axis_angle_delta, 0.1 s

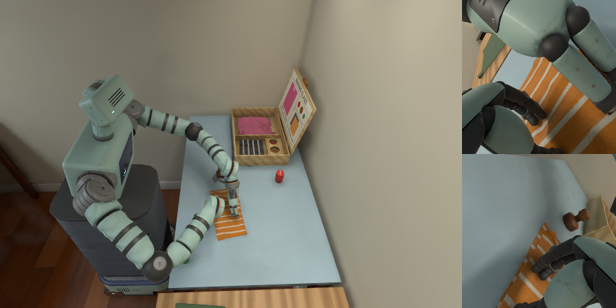R 485 -87 14, 14 1 -99, -3 100 0, 41, tips 13 12 105, 17 65 106, 3 65 105. L 564 -81 13, 17 1 -99, -7 100 0, 40, tips 12 -13 105, 17 -64 105, 3 -66 105. Base. Camera 512 -771 1042, 3 72 -70, 100 -2 2

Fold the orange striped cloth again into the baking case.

right position: 0.1 -0.1 -0.3; rotation: -0.99 0.15 -0.02 0.2; gripper: 2.8; thumb: 0.1 1.2 -0.2; index: 0.0 -0.8 -0.2; middle: 0.0 -0.3 -0.1
left position: 0.0 0.0 -0.3; rotation: 0.99 -0.03 -0.15 0.4; gripper: 1.8; thumb: 0.1 -1.8 -0.3; index: 0.0 1.1 -0.1; middle: 0.0 0.5 0.0
base: 0.0 0.0 0.0
